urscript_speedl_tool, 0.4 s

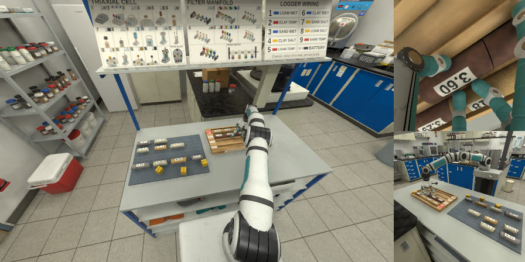R 373 761 809, -2 99 14, -17 -14 98, 36, tips 0 -29 147, 89 -30 145, 14 20 147, -15 19 146, -100 -32 140. Base. Camera 1664, 0 68 73, 100 0 0

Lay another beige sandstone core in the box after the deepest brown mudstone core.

speedl(in_tool([0.045, 0.015, -0.122, 0.01, 0.01, -0.22]), a=5)
rq_move(180)
set_thumb([0.000, -0.004, 0.001])
set_index([0.036, -0.012, -0.020])
set_middle([0.011, 0.013, 0.000])
set_ring([-0.008, 0.011, 0.002])
set_little([-0.027, -0.008, -0.023])
set_base([0.000, 0.000, 0.000])
